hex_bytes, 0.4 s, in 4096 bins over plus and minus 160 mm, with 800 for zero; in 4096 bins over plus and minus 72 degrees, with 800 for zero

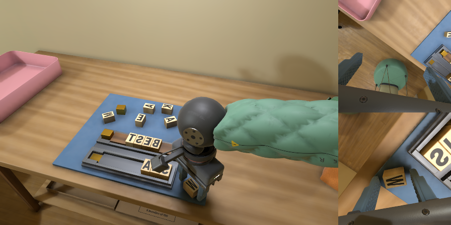R 60 470 274, -1 100 0, -61 0 79, 54. L -435 179 422, 0 100 0, 99 0 15, 110. Camera 1305, 1 66 75, 100 -1 0

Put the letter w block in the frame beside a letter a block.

7FF7FA80A80C7FA7FFC697FC8007FE800800800000
